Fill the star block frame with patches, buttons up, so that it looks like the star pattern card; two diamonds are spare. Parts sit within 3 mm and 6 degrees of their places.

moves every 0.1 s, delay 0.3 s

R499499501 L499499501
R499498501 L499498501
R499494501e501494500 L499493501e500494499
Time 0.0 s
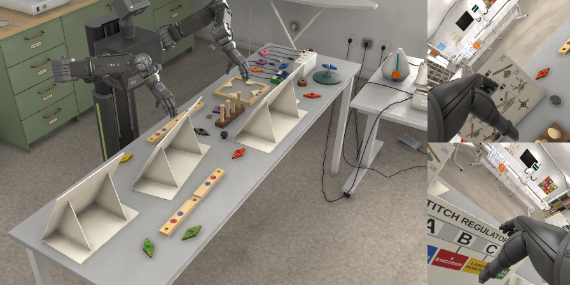C535 R451740661500600500578500437080t513490603i518589604m503590605r489590602l476588586e357699667 L522742738500600500422500563081t513510603i518411604m503410605r489410602l476412586e503697829

R499487501e501488500 L499487501e500488499
R499480501e502480500 L499480501e500481499
R499474501e502476500 L499474501e500477499
R499469501e502473500 L499469501e500474499
R500468501e502472500 L500469501e500473499
R500470501e502473500 L500471501e500473499
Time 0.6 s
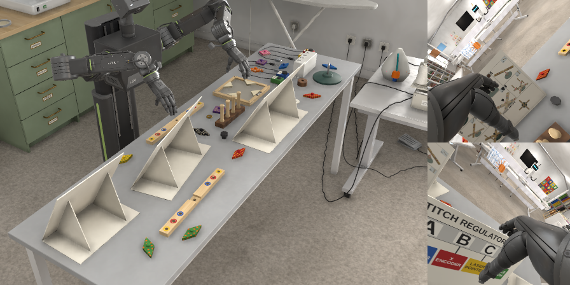C535 R451736661500600500578500437080t513490603i518589604m503590605r489590602l476588586e357696667 L522739738500600500422500563081t513510603i518411604m503410605r489410602l476412586e503694829

R499472501e502474500 L500473501e500474499
R499475501e501475500 L499474501e500475499
R499476501e501475500 L499475501e501476499
R499475501e501474500 L499474501e501475499
R499473501e501473500 L499473501e501474499
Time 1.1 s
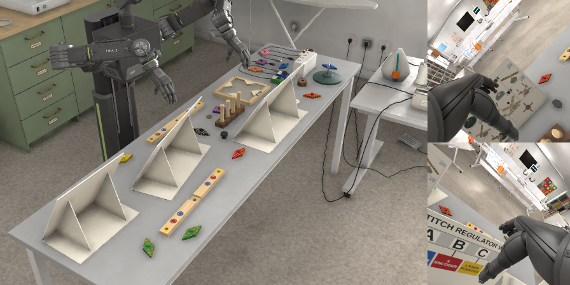C535 R451724661500600500578500437080t513490603i518589604m503590605r489590602l476588586e357685667 L522726738500600500422500563081t513510603i518411604m503410605r489410602l476412586e503683829

R499471501e501473500 L499472501e500473499
R499473501e501474500 L499474501e500474499
R499475501e502475499 L499475501e500475499
R499474501e502474499 L499474501e501475498
R500472501e502473499 L499473501e501473499
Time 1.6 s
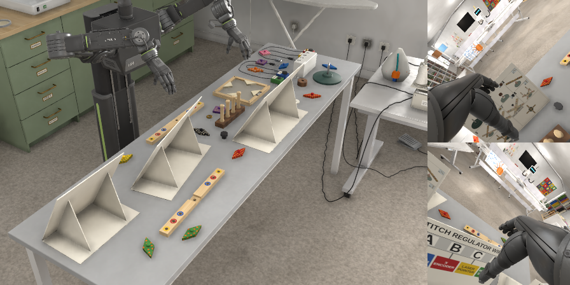C535 R451713661500600500578500437080t513490603i518589604m503590605r489590602l476588586e357674667 L522715738500600500422500563081t513510603i518411604m503410605r489410602l476412586e503672829

R499471501e502471500 L499471501e500472499
R499473501e501472500 L499473501e500473499
R499473501e501473500 L499473501e500473498
R499475501e502474499 L499475501e501474498
R499478501e501475499 L499479501e501475499
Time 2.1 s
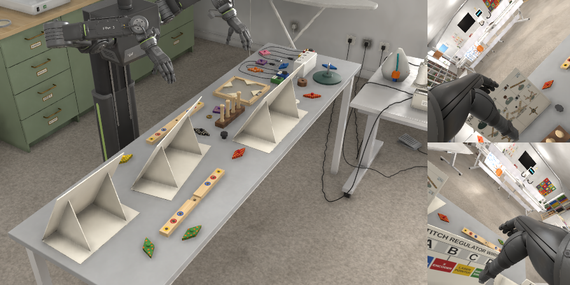C535 R451702661500600500578500437080t513490603i518589604m503590605r489590602l476588586e357663667 L522705738500600500422500563081t513510603i518411604m503410605r489410602l476412586e503661830

R499485501e501481499 L500485501e501482499
hold
hold
hold
hold
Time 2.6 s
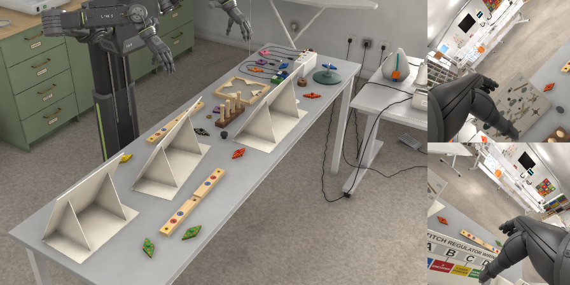C535 R451693661500600500578500437080t513490603i518589604m503590605r489590602l476588586e357652667 L522695738500600500422500563081t513510603i518411604m503410605r489410602l476412586e503650829

hold
Li501500500r500511501l500503502
R499499501 Li502500500m501500500r500539494l501520506
Lm502500500r501551474l505547495
Lr502540458l506551471
Lr502518461l504532461
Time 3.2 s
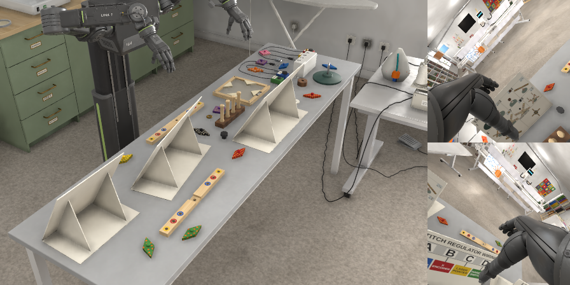C535 R451692661500600500578500437080t513490603i518589604m503590605r489590602l476588586e357652667 L522694738500600500422500563081t513510603i518411604m503410605r490412603l476413586e503650829

Lr500504479l501509473
Lr501501492l500499487
Lr500500498
hold
Ri501500500r500489501l500497502
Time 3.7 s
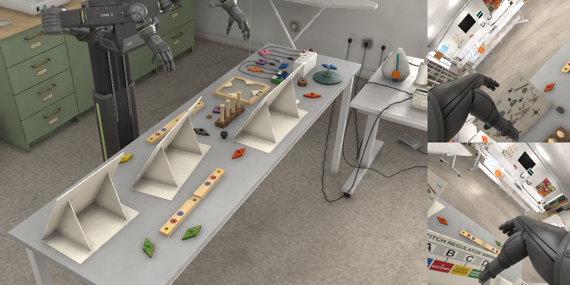C535 R451692661500600500578500437080t513490603i518589604m503590605r489590602l476588586e357652667 L522694738500600500422500563081t513511603i520411604m505410605r491466558l482468555e503650829

Rm501500500r500467495l501480506
Ri502500500m502500500r501449473l505453495
Rr502457459l506449471
Rr502479460l504468461
Rr501495481l501491473
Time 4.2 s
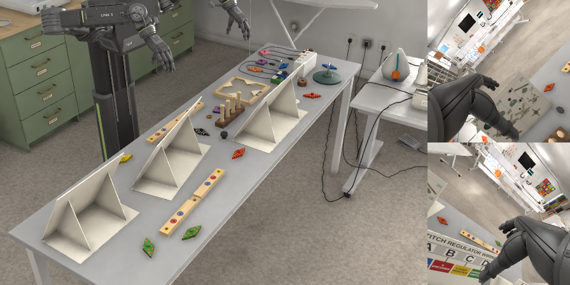C535 R451692661500600500578500437080t513490603i518589604m504590605r489576603l477582589e357652667 L522694738500600500422500563081t513511603i520411604m505410605r491466556l482467551e503650829

Rl500501487
Rr500500498l500501496
Rr500501497l500501497 B502496494
B505486481
B509474465
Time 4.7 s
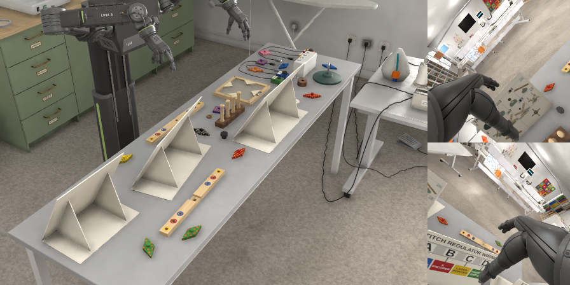C535 R451692661500600500578500437080t513489603i520589604m505590605r492533559l482532553e357652667 L522694738500600500422500563081t513511603i520411604m505410605r491466556l482467551e503650829

B512462450
B514453439
B515448432
B516447429
B515449431
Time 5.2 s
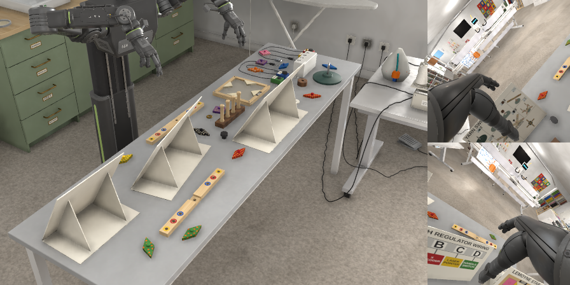C535 R432692644499600500570500428080t513489603i520589604m505590605r492534556l482533550e334652658 L512695712499600500430500571081t513511603i520411604m505410605r491466556l482467551e502649798

B514454439
L501499505 B511463451
B508474465
B504487482
hold
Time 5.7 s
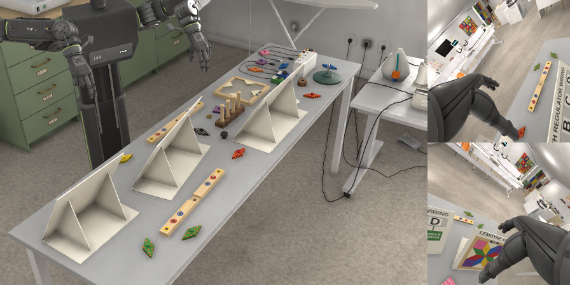C535 R387692614500600500552500415080t513489603i520589604m505590605r492534556l482533550e300652651 L480694663500600500448500585081t513511603i520411604m505410605r491466556l482467551e493650756

hold
hold
hold
hold
hold
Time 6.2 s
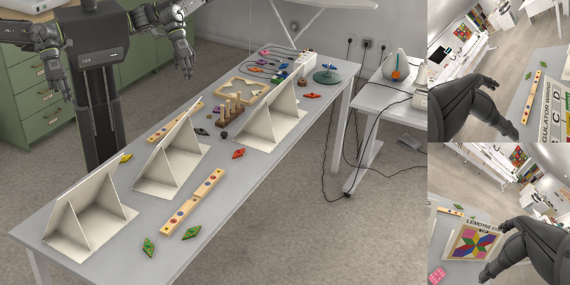C535 R374692609500600500547500412080t513489603i520589604m505590605r492534556l482533550e289651650 L470694652500600500453500588081t513511603i520411604m505410605r491466556l482467551e488650743

hold
hold
hold
hold
hold
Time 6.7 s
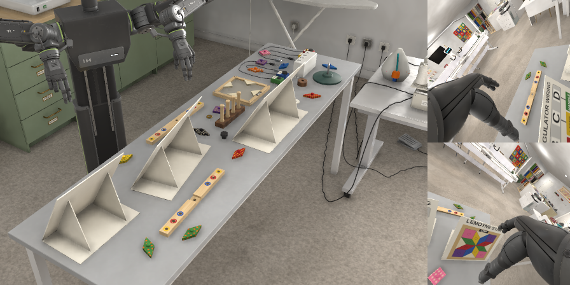C535 R373692608500600500547500412080t513489603i520589604m505590605r492534556l482533550e289652650 L469694650500600500453500588081t513511603i520411604m505410605r491466556l482467551e488650742

hold
R499511503500498500500t500504501i500494501m500496500 L494506502500504500500t500496501i500507501m500504500
R499524505500496500500t500509501i500488501m500491500 L489513505500509500500t500491501i500512501m500509500
R499542508500493500500t500511501i500486501m500488500 L483522507500516500500t500489501i500514501m500512500
R499554510500491500500t500513500i500489500m500488500 L478529508500521500500t500487500i500512500m500512500
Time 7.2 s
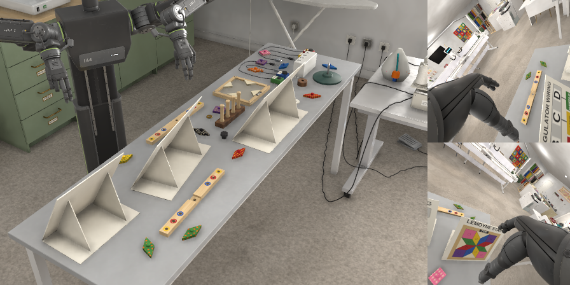C535 R374692608500600500547500412080t513489603i520589604m505590605r492534556l482533550e289652650 L470694651500600500453500588081t513511603i520411604m505410605r491466556l482467551e488650742

R498563511500490500500t500512500i500489500m500488500 L474533508500524500500t500488500i500511500m500512500
R498565511500490499500t500512500i500489500m500488500e493533492 L473534509500525500500t500488500i500511500m500512500
R498566511500490499500t500513500i500489500m500488500e493538492 L472534509500525500500t500487500i500511500m500512500
R498565512500490499500t500511500i500495500m500489500 L472535509500524501500t500489500i500505500m500511500
R498565512500490500500t500503500i500495500m500495500 L473535509500524501500t500497500i500504500m500505500e505515497
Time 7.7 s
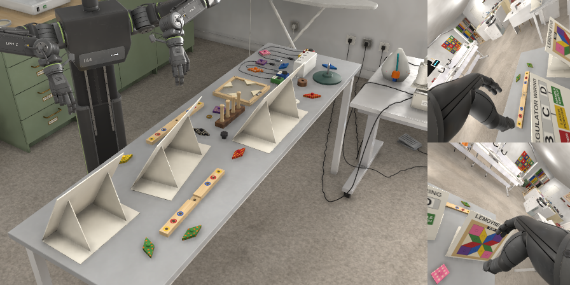C535 R373712611499600500556500417051t513507604i520569606m505572605r492534556l482533550e286662647 L462705653501600500477500597051t513493605i520431606m505428605r491466556l482467551e491656744

R498565512500489500500t500503500m500497500e500532494 L473535509500525501500t500497500m500503500e503514493
R498565511500489500500t500504499i500496499m500497499 L473535510500525501500t500496499i500504499m500502499r500500499l500500499e502514491
R498566511500490499500t501516496i499491498m500492497r500500498l501500498 L473535509500525501500t501484496i499509498m500508497r500500497l500500498e502516489
R498566511500490499500t500502500i500499500m500499500r500499500l501500500 L473535509500525501500t500497500i500502500m500502500r500500499l501500500e501515487
R498566511500490499500t500497501i500503501m500502501 L473535509499525500500t500503501i501497501m500498501r500500501
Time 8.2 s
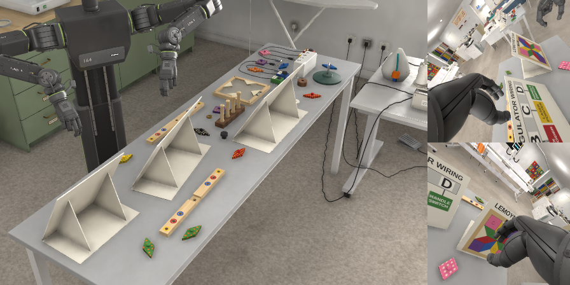C535 R373737615500600500567500426030t513517605i520560606m505561605r492534556l482533550e285673645 L451718656501600500509500600030t513483605i520440606m505439605r491466556l482467551e492661743

R498565511500490500500r500500501 L473535510499524500500i501495501l500500501
R498565511500490500500 L472535509500524500500
R498562510499490500500 L473535509500524501500
R498558509499491500500 L473535509500525501500
R499548506499493499500 L473534509500525501500
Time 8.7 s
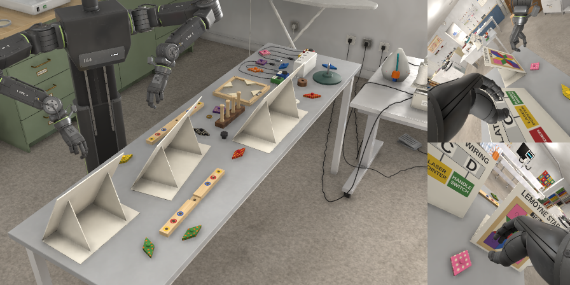C535 R372768619500600501578500437026t513521604i520559606m505559605r492534556l482533550e289688642 L439735660501600500547500588026t513479604i520441605m505441605r492466556l482467550e493668736

R499537504500495499500 L472534509500525500500e493517475
R500522503 L473534509500524500500e492520475
R500510502 L472535510500524500500e491523475
L473535509500524501500e489526474
L473535509500525501500
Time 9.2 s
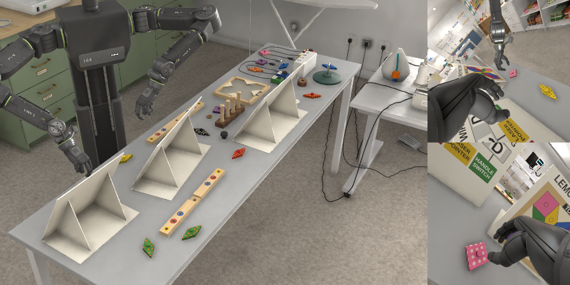C535 R372788622500600500584500446026t513520605i520559606m505559605r492534556l482533550e293698641 L429748663500600500573500568027t513480605i520441605m505441605r492466556l482467550e491674729

L473534509499525501500
L473535510499525500500
L472534510499525500500
L473535510500525500500
L473534509500524500500
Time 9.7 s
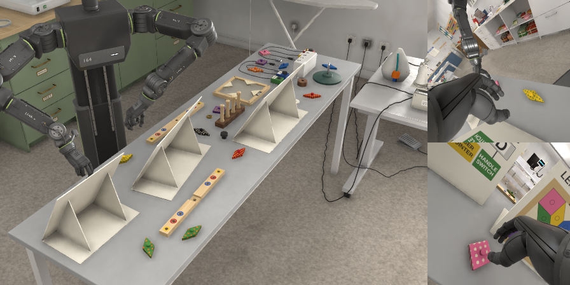C535 R372791622500600500585500447026t513520605i520559606m505559605r492534556l482533550e294699641 L417763666500600501592500538027t513480605i520441605m505441605r492466556l482467550e487685718

L474534508500524500500
L476533508499523500500e476530481
L479532507499522500500e476528483
L485530506499517500500e480524488
L491525504500512500500e484520492
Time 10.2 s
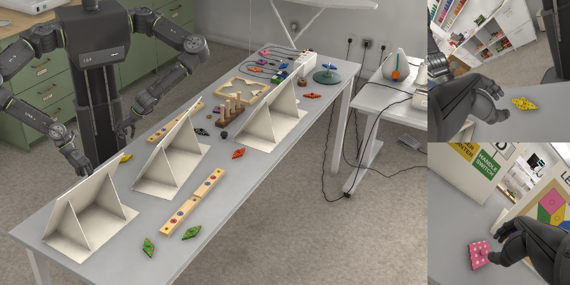C535 R372791622500600500585500447026t513520605i520559606m505559605r492534556l482533550e294699641 L405779670500600501600500500027t513480605i520441605m505441605r492466556l482467550e477702708

L496517503
hold
hold
hold
hold
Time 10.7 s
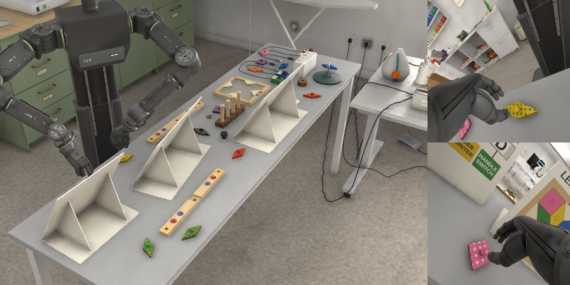C535 R372791622500600500585500447026t513520605i520559606m505559605r492534556l482533550e294700641 L400790671500600500598500479027t513480605i520441605m505441605r492466556l482467550e471709705

hold
hold
L501499502
R500499502
L501499502
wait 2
R500512502 L502512503
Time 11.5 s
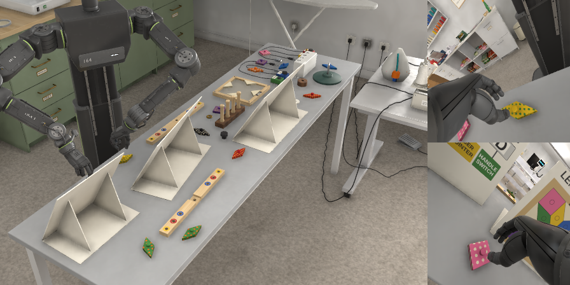C535 R372790622500600500585500447026t513520605i520559606m505559605r492534556l482533550e294700641 L400791671500600500598500479027t513480605i520441605m505441605r492466556l482467550e471709705

R500524503 L503525504
R500531503e511520500 L503531505
R500528502t500502500i500497500m500498500 L502528503t500498500i500502500m500503500
R500520502t500505499i500497499r500500499l500500499 L501520502499500500500t500495500m500501500r500500499l501500499
R500513502t500502500i500498500l500499500 L501513502t500494499i500503499m500502499r500500498l501500498
Rm500499500 L500507502t499500500i500501500m500501500r501500500l501500500
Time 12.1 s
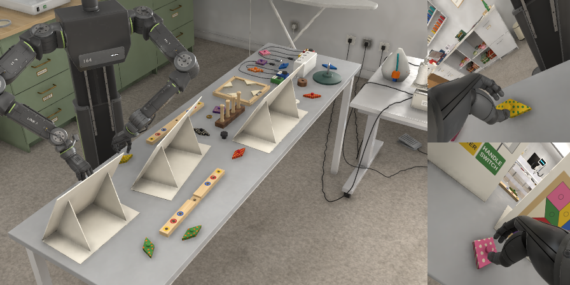C535 R372799622500600501585500447026t513520605i520559606m505559605r492534556l482533550e296705641 L401799672500600501598500479026t513480605i520441605m505441605r492466556l482467550e469715706

Lt500502500r500500501
Ll500500501
Rt500502500i500496500m500498500l500501500 Lt500498500i500502500m500502500
Rt500505500i500494500m500495500 Lt500496500i500505500m500505500
Ri500494500r500500501 Lt500495500i500505500
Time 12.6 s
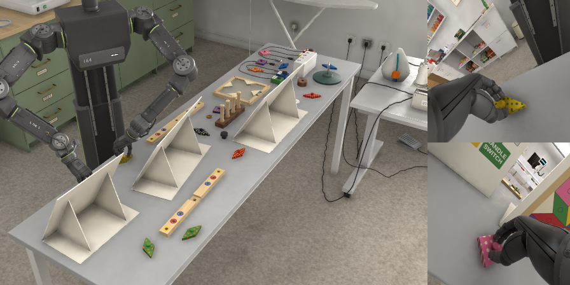C535 R372803623501600500585500447022t513522604i520557606m505557605r492534555l482532550e297708642 L401803672500600500598500479022t513477604i520443605m505443605r492466555l483467550e468718707

Rt500504500i500493499m500495500 Lt500496500i500505500m500505500
Rt500504500i500493500m500495500 Lt500496500i500506500m500505500
Rt500504500i500494500m500495500 Lt500496500i500506500m500505500
Rt500499500i500500499m500497500 Lt500501500i500506500m500500499
R500500501t500505498i499497498m500498498r500500499l500500499 Li500506500
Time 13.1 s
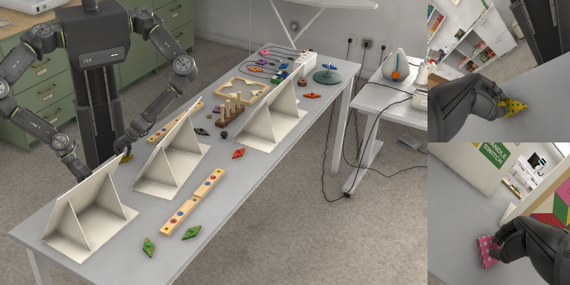C535 R372803623500600500585500447009t513527605i520548606m505550605r492534556l482533550e297708642 L401803672500600500598500479011t513473605i520450606m505449605r492466556l482467550e468718707

Rt500506498i499498499m500499499r500500498l500500498 Lt500495499i499502499m500504499r500500499l500500499
Rt500507498m500499499r500500497 Lt500493498i499501498r500500498l500500498
Ri500497500m500498500l500500498 Li499501498r500500497
Ri500497499m500497499r500500498l500500498 Lt500493498i500501498m500505498l500500498
Rr500501498 Lt500494499r500500498
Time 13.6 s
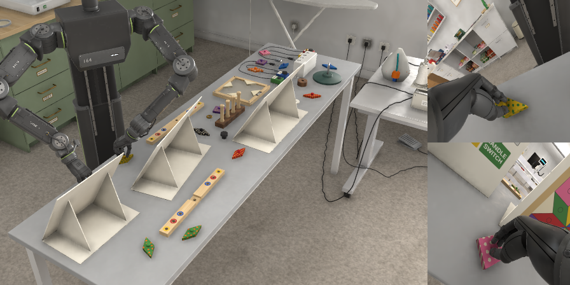C535 R371803623500600500585500447008t513528604i520547606m505550605r492534554l482533549e297708642 L401803672500600500598500479007t513473605i520456606m505450605r492466555l482467550e468718707

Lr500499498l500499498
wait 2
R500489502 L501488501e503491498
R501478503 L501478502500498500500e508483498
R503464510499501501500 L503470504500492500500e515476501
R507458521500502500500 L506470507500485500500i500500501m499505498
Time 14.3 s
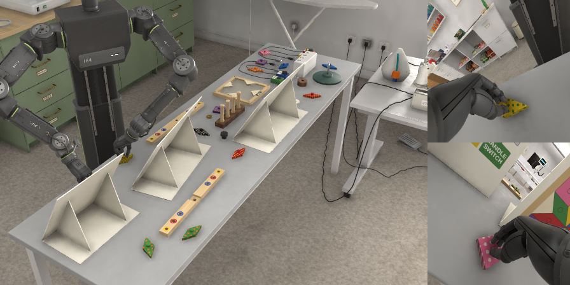C535 R372803623500600500585500447007t513528604i520546605m505549605r492535551l482533547e297708642 L401803672500600500598500479006t513472605i520456605m506450606r492465551l482466546e468718707

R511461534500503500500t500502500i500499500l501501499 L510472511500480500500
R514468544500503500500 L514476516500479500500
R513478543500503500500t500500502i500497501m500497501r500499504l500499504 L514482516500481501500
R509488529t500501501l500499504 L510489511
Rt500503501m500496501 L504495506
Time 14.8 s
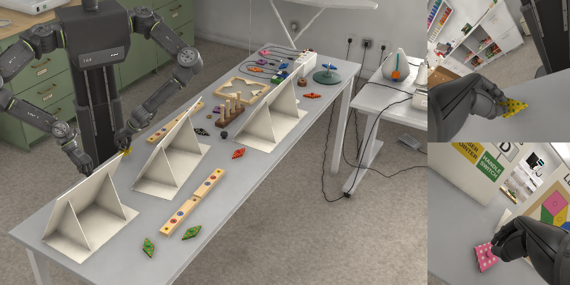C535 R373790628500600500584500445000t513533603i520544605m505547604r492535551l482533547e293701641 L402792674501600500600499493006t513472605i520455606m505450606r492465551l482466546e474708708

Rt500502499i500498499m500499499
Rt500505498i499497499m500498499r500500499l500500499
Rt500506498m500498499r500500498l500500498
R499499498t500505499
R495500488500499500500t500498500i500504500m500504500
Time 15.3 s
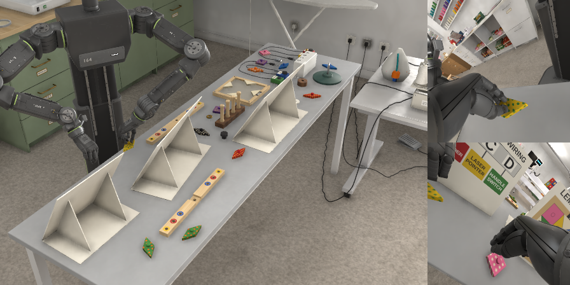C535 R377785639500600500582500443000t513534605i520542605m505543605r492534555l482533550e293702642 L406788678500600500600500510006t513472605i520455606m505450606r492465551l482466546e480703712

R491502476500498500500t500489501i501508500m500512501r500500501l500500501
R487505464500497500500t500485500i501517501m500515500r500500502
R485508460500497500500i500514500m500512500
R488514467500497500500l501500501
R492516479 Lt498494498i499501499
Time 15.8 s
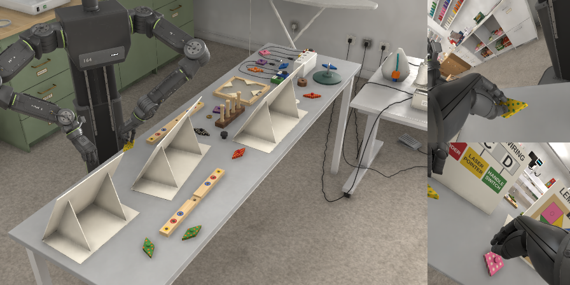C535 R375785635500600500583500444001t512532604i520545605m505547605r492533553l482533548e292701642 L406788678500600500600500510006t513472605i520455606m505450606r492465551l482466546e480703712

R496512491
R499506498
hold
hold
hold
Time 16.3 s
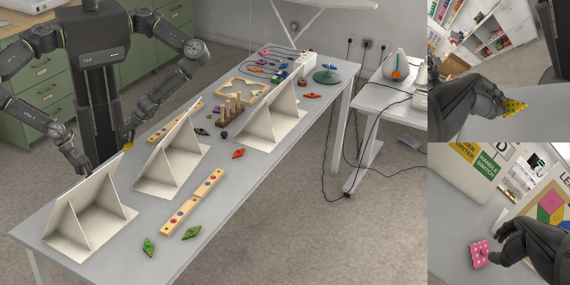C535 R371790623500600501585500447026t512520604i520559605m505559605r492533555l483533550e292700642 L406788678500600500600500510006t513472605i520456605m505450606r492465551l482466546e480703712

R501512501
R501525501
R501531501
R501528501499500500500t500502500i500498500m500498500
R500520501t501505500
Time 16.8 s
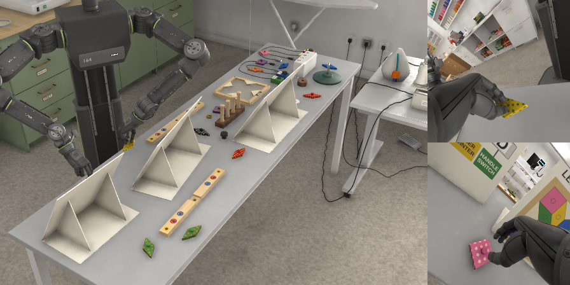C535 R371793623500600500585500447026t512520604i520559605m505559605r492534555l483533550e293701642 L406788678500600500600500510006t512472605i519456605m505450606r492465551l482466546e480703712

R500513502t500502500
Rt500503500i500498500m500498500
R500502501t500499500i500499500m500499500
hold
R500500501t500502500i500497500m500498500
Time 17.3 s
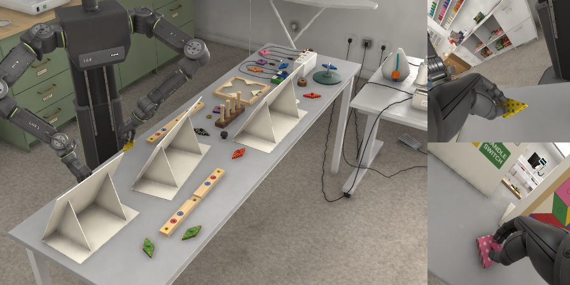C535 R371803623500600500585500447021t513523604i520557605m505557605r492534555l483533550e296709643 L406788678500600500600500510006t512472605i519456605m505450606r492465551l482466546e480703712

Rt500504500i500495500m500495500
Ri500495500
Rt500504500i500495500m500495500
Rt500504500i500495500m500495500
Rt500504500i500495500m500495500
Rt500501500i500498500m500499500
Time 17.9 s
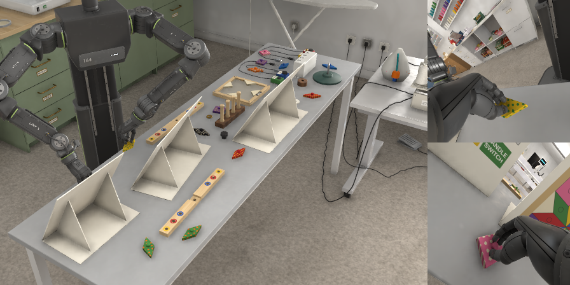C535 R371803623500600500585500447013t513526604i520552605m505552605r492534555l483533550e296709643 L406788678500600500600500510006t512472605i519456605m505450606r492465551l482466546e480703712

Rt500505499i499498499m500498499r500500499l500500499
Rt500505498r500500498l500500498
Rt500507498i499496499m500496499
Ri500496499r500500498l500500498
hold
hold
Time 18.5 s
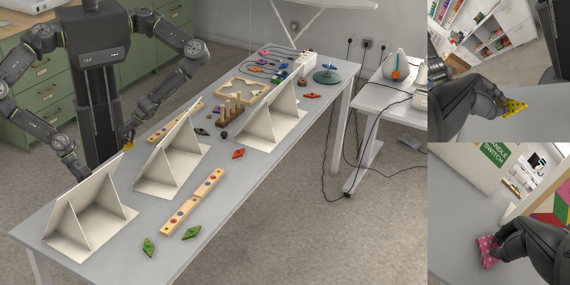C535 R371803623500600500585500447008t513528605i520548606m506549606r492533554l482533548e296709643 L406788678500600500600500510006t512472605i519456605m505450606r492465551l482466546e480703712

R500489501r500501499l500501499e501490496 L503495504500496500500
R501477503 L507492508500491500500
R503464510500501500500 L513490515500485500500e516491520
R507458521500502500500 L518490520500481500500e522498534
R511460534500503500500 L521491524500478500500
R514467544500503500500 L522492526500477500500
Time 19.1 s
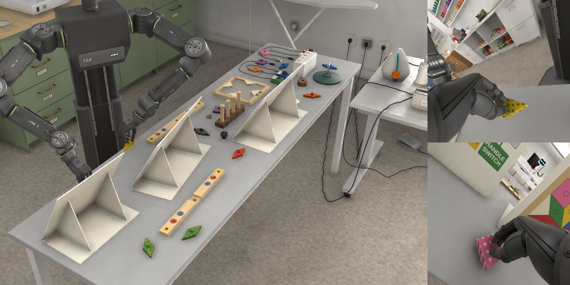C535 R371799623500600500585500447008t513528605i520548606m506549606r492534552l482534546e295707642 L407786679500600500599500515006t512472605i519456605m505450606r492465551l482466546e481701713

R516476551500504500500 L523493525500477500500
R518482553e511509497 L522494525500477500500
R517487553501503500500 L522495523500478500500
R516490550501503500500 L521495522500480500500
R513493542t502506499m499496498r499500499 L517496518500483500500
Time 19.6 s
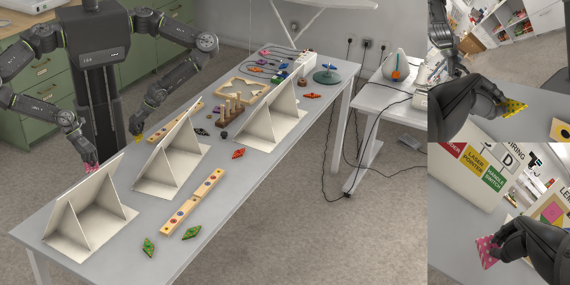C535 R377784640500600499582499443008t512528605i520548606m506549606r492534552l482534546e293704642 L417783689500600500588500548006t512472605i519456605m505450606r492465551l482466546e492704736

R510495533500502500500 L513497515500487500500
R506497520 L507498509500492500500
hold
hold
hold
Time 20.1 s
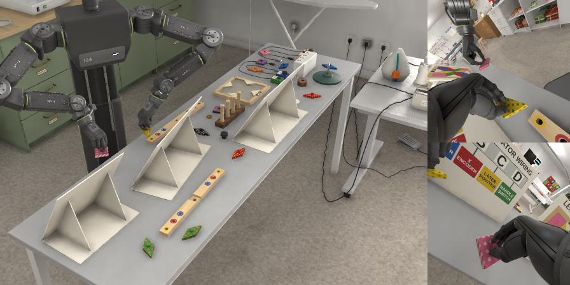C535 R382781656500600500580500440008t514527605i520548606m505548606r491534551l482534546e298709641 L424781696500600500575500567006t512472605i519456605m505450606r492465551l482466546e494706752

R499500501
Rt500507498m500497499
hold
hold
R499500501 L498500501
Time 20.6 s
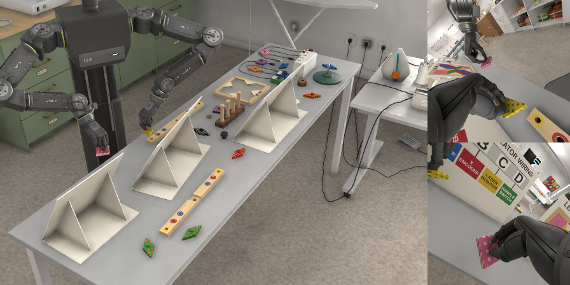C535 R383781657500600500580500440008t514527605i520548606m505548606r491534551l482534546e300710641 L424781696500600500573500568006t512472605i519456605m505450606r492465551l482466546e494706754

hold
hold
hold
B500501501
B497507505
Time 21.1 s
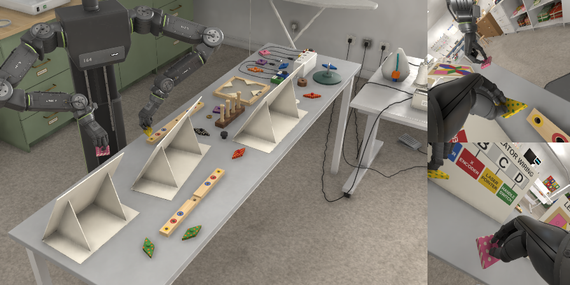C535 R383781657500600500580500440008t513528605i520548606m505549606r491534551l482534546e300710641 L424781696500600500573500568006t512472605i519456605m505450606r492465551l482466546e494706754

B493518514
B487531523
Rt499506498m500497498 B483543532
B479552539
B477556543
B476557543
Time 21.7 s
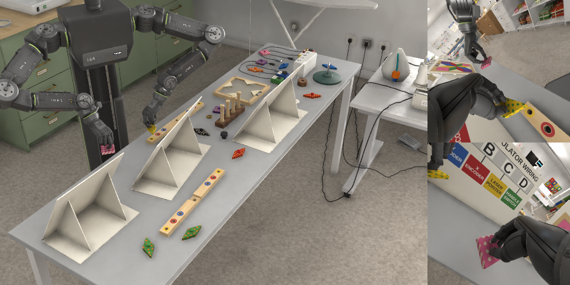C535 R393782665500600500583500444008t513528605i520548606m505549606r491534551l482534546e315710647 L432781706500600501570499571006t512472605i519456605m505450606r492465551l482466546e502706772

B477555542
B479550538
B483541531
B488530522
B493516513
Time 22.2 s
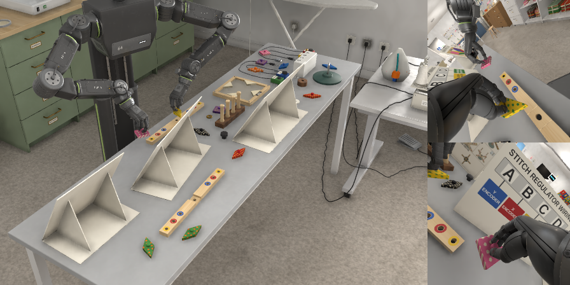C535 R422781693500600500590500456008t512528605i520547606m505549605r491534551l482534546e343710662 L456781740499600500559500580006t512472605i519456605m505450606r492465551l482466546e514706809

B498508506
B499512509
B498524517
B495538527
B494549534
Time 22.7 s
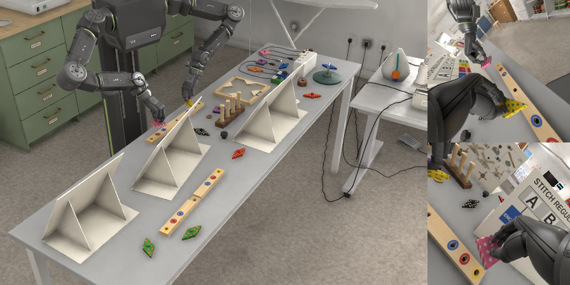C535 R436781709500600499593500462008t512528605i520547606m505549605r491534551l482534546e359710672 L466781758500600500553500585006t512472605i519456605m505450606r492465551l482466546e519706830

B492556540
Rt501507498 B492559543
B491559543
B492556540
B493550535
